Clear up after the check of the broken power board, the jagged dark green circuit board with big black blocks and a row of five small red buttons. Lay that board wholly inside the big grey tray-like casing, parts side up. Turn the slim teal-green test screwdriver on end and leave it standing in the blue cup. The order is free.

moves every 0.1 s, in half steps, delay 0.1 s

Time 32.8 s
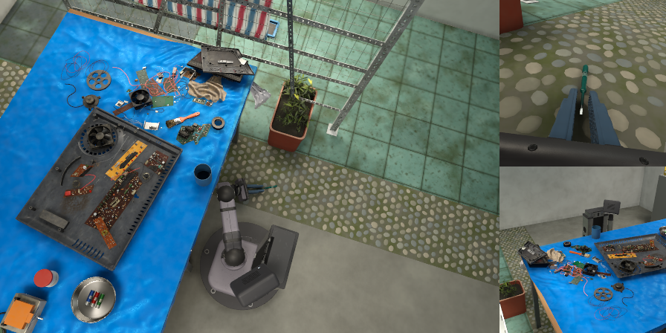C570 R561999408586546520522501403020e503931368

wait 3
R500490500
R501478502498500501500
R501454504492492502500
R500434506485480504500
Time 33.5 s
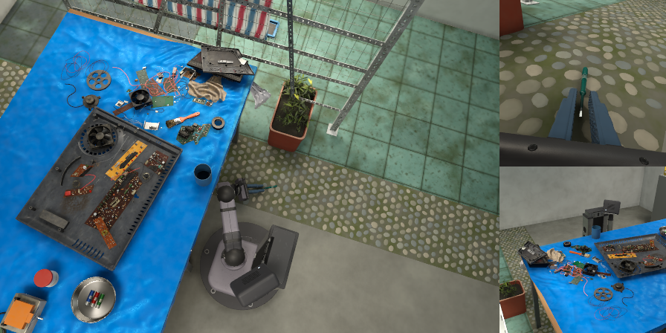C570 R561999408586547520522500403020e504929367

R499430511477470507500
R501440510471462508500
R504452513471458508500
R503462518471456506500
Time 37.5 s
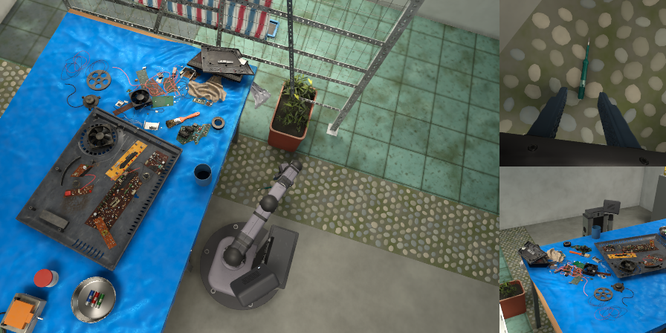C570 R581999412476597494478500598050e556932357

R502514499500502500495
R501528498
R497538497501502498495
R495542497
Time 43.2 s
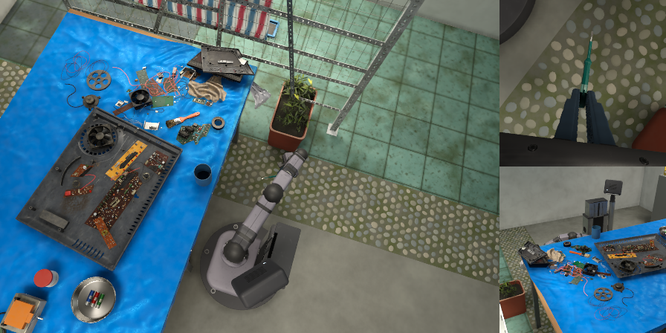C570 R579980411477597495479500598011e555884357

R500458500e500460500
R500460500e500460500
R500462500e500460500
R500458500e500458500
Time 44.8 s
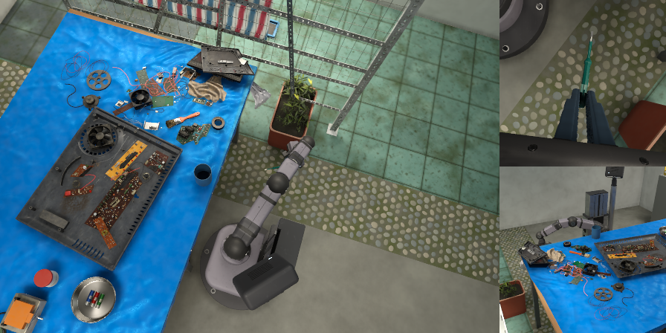C570 R579944411477597495479500598011e555847357

R500458500e500458500
R500458500e500458500
R500460500e502460499
R500468500e502464501
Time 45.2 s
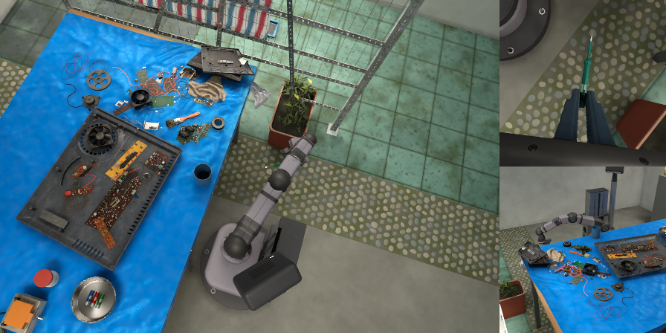C570 R579934411477597495479500598011e555838357

R500474500e502468501
R500480500e502476499
R500486500e500486500
R500492500
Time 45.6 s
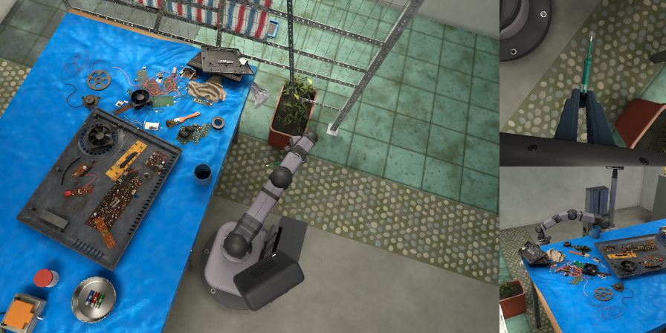C570 R579929411477597495479500598011e555831357

hold
hold
hold
R500496500
R500490500e500490500
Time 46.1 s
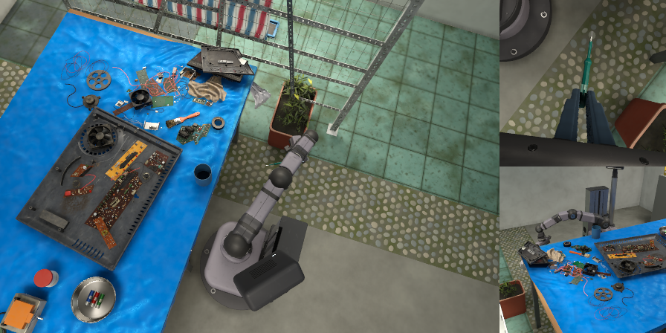C570 R579929411477597495479500598011e555831357

R500480500e500480500
R500472500e500472500
R500466500e500466500
R500458500e500458500
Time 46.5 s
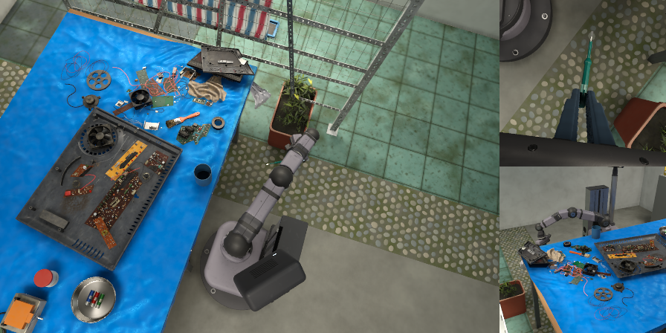C570 R579924411477597495479500598011e555827357

R500450500e499454498
R500450500e499454498
R500454500e499456498
R500458500e500458500
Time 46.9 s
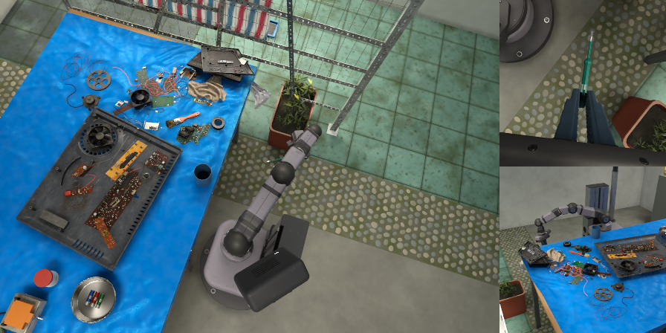C570 R579913411477597495479500598011e555817357

R499458498e500458500
R499458498e500458500
R500460500e500460500
R500460500e500462500
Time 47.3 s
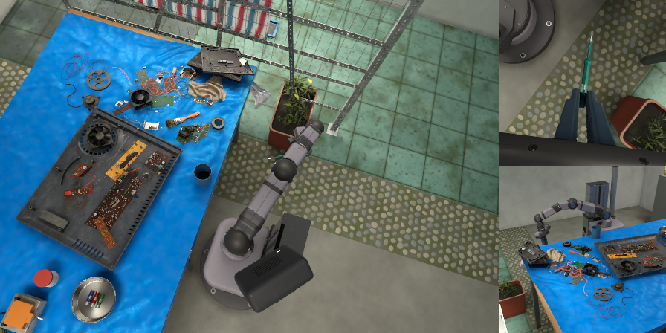C570 R579904411477597495479500598011e555808357

R500464500e500464500
R500464500e500464500
R500464500e500464500
R500462500e500464500
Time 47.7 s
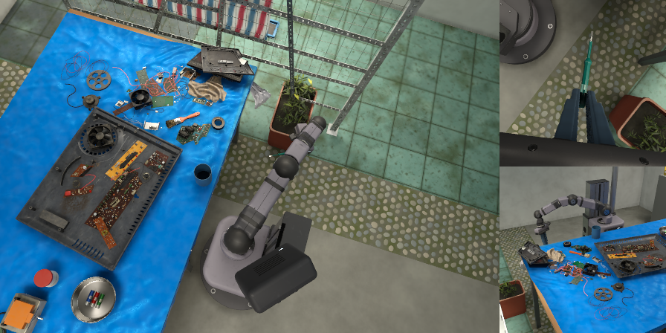C570 R579896411477597495479500598011e555799357

R500462500e500464500
R500466500e500464500
R500464500e500462500
R500462500e500462500
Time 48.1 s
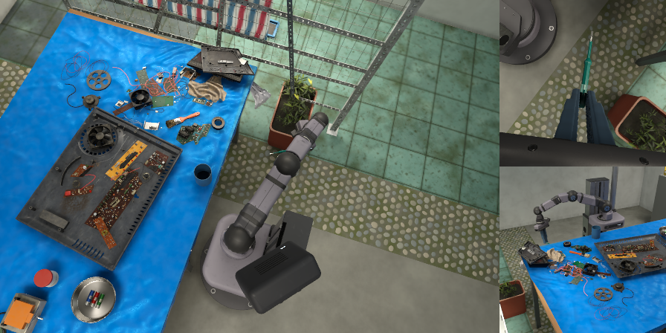C570 R579888411477597495479500598011e555791357

R500460500e500460500
R500460500e500460500
R500460500e500460500
R500462500e500462500
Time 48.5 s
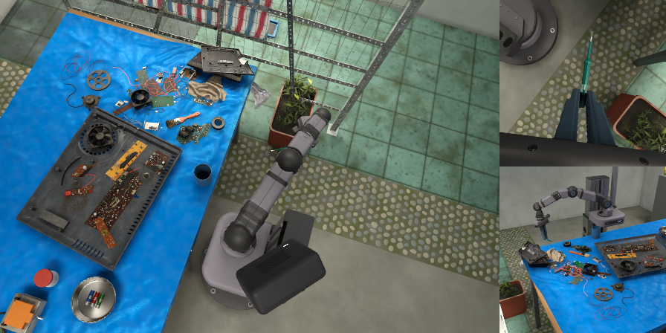C570 R579879411477597495479500598011e555783357

R500460500e500460500
R500458500e500460500
R500460500e500460500
R500460500e500460500
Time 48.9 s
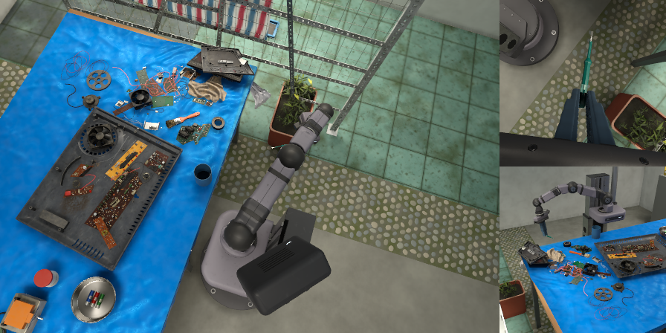C570 R579870411477597495479500598011e555774357

R500462500e500462500
R500470500e501466502
R500478500e502472501
R500486500e502482501
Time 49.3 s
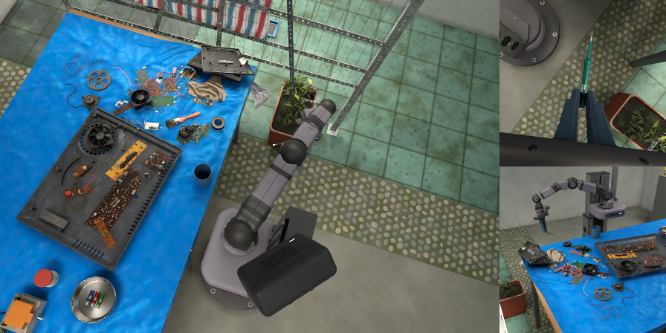C570 R579863411477597495479500598011e555766357

hold
hold
R498498501
R495490504504496501500
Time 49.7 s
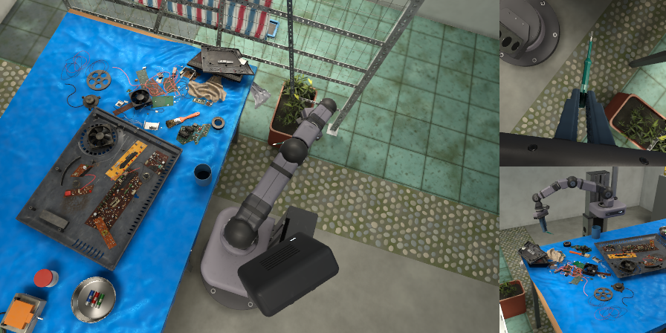C570 R579862411477597495479500598011e555763357

R487482506507492504500
R476470511514486506500
R465460514519480509500
R454446515526474511500
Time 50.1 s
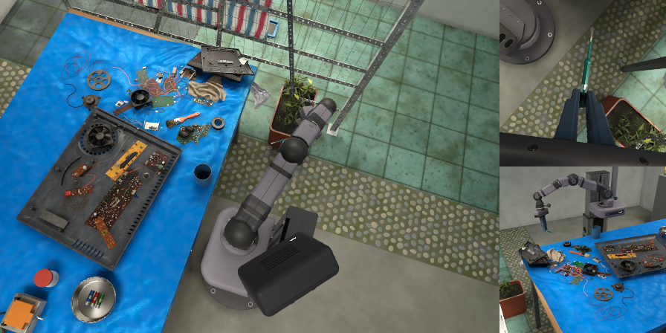C570 R575857413474597501471491595011e554759356

R448440515529470513500
R445436512530468512500
R441438506530468510500
R442440500528468511500
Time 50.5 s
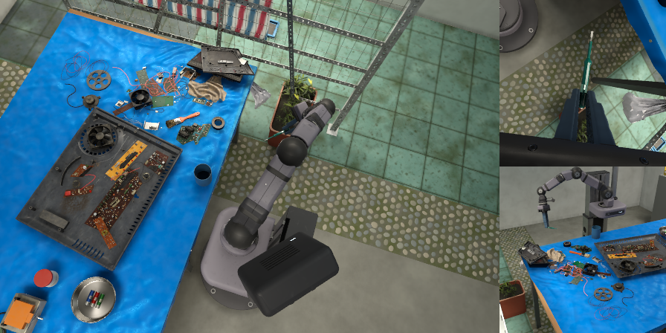C570 R564844416464592515452469582011e551746350

R441442496528466511500
R444446493527464509500
R443450489527464507500
R443456483527464507500
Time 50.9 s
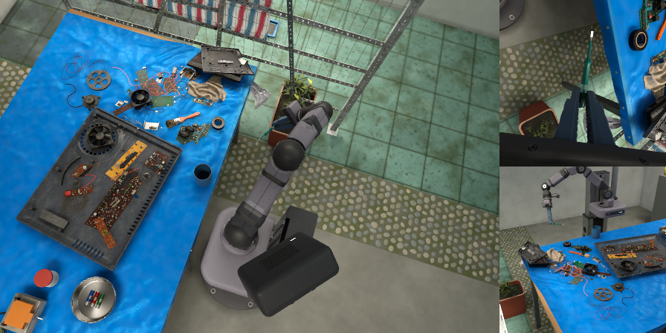C570 R551832415454586523437450559011e546736344

R445458480527464507500
R446460478527464507500
R447462476526464505500
R447464474526462505500
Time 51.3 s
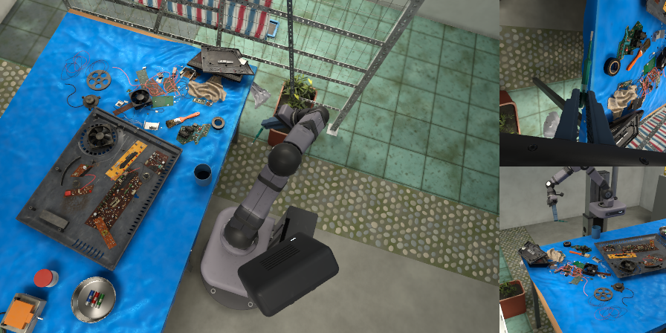C570 R539823411443578527427437528011e542730338

R449464473528462504500
R449466473528464504500
R448468471526464505500
R449470469526462503500
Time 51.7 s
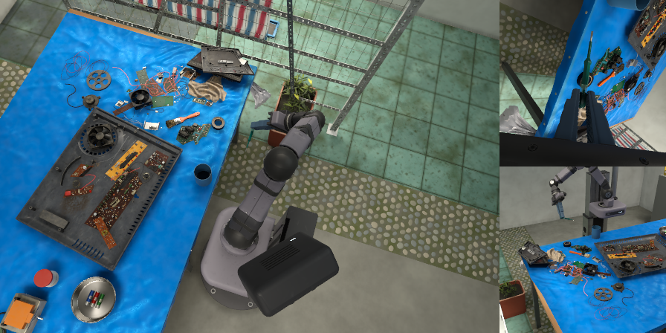C570 R527815405434571525426433494011e539725333

R451470468528462504500
R451470468528464504500
R451470468527466507500
R451470466527466507500
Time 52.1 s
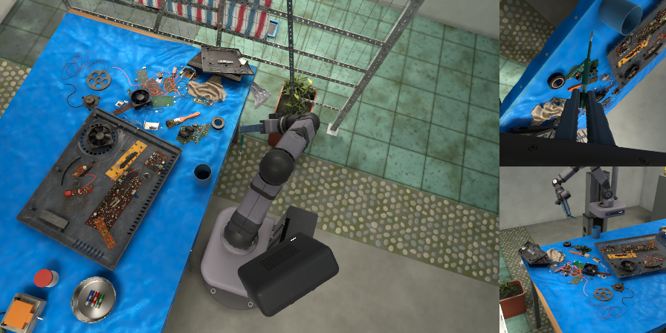C570 R517808398425564520434436460011e535722330

R451474466527464509500
R451474466528464511500
R453474466528466511500
R453476466529466513500
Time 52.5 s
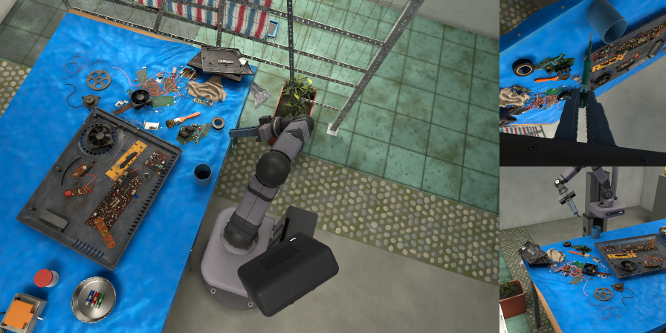C570 R504802389416553511456445429011e532720327

R453478466529468515500
R453480466527468515500
R454480463528468517500
R454482463528468517500
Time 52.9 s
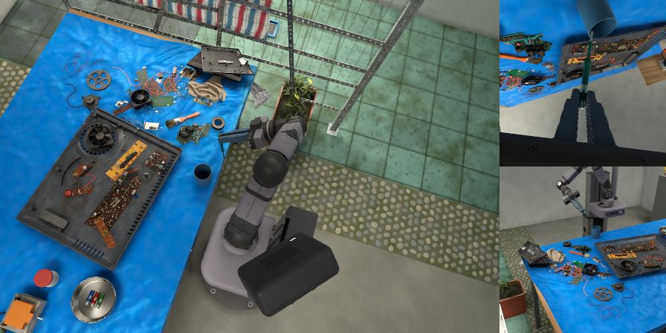C570 R495798382410544501478457412011e531720328

R457486465528470519500
R457492465526470520500
R459496464526470520500
R463500467524472518500
